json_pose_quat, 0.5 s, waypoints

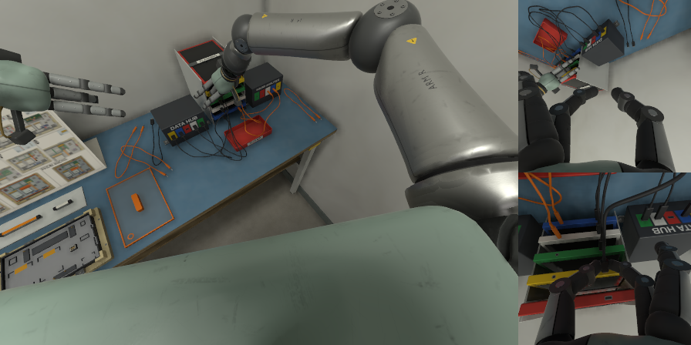R 749 22 174, 47 31 -83, -45 89 8, 5, tips 0 -12 144, 23 77 145, 0 10 146, -23 87 141. L 535 314 372, 62 -25 -75, 36 93 -1, 19, tips 0 19 145, 23 -99 132, 0 -17 146, -23 -102 129. Base. Camera 118 -11 659, 47 -9 -88, -19 -98 0
{"right": {"position": [0.749, 0.022, 0.174], "rotation": [0.275, -0.211, 0.932, 0.105], "gripper": 0.005, "thumb": [0.000, -0.012, 0.144], "index": [0.023, 0.077, 0.145], "middle": [0.000, 0.010, 0.146], "ring": [-0.023, 0.087, 0.141]}, "left": {"position": [0.535, 0.314, 0.372], "rotation": [0.350, 0.168, 0.919, -0.070], "gripper": 0.019, "thumb": [0.000, 0.019, 0.145], "index": [0.023, -0.099, 0.132], "middle": [0.000, -0.017, 0.146], "ring": [-0.023, -0.102, 0.129]}, "base": [0.000, 0.000, 0.000]}

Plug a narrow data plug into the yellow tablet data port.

{"right": {"position": [0.747, 0.021, 0.174], "rotation": [0.281, -0.208, 0.931, 0.106], "gripper": 0.000, "thumb": [0.000, 0.021, 0.123], "index": [0.023, 0.077, 0.146], "middle": [0.000, -0.041, 0.093], "ring": [-0.023, 0.088, 0.141]}, "left": {"position": [0.535, 0.314, 0.371], "rotation": [0.346, 0.165, 0.921, -0.067], "thumb": [0.000, 0.019, 0.146], "index": [0.023, -0.103, 0.128], "middle": [0.000, -0.018, 0.147]}}
